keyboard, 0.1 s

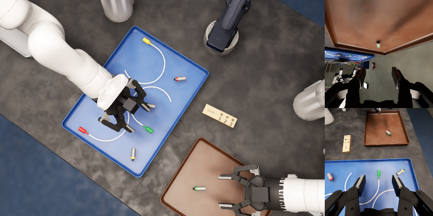R -56 848 147, 54 75 -38, -58 0 -82, 61. L 177 849 -45, -83 55 1, -1 0 -100, 60. Camera 953, 2 98 20, 100 -2 0

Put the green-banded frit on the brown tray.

esc
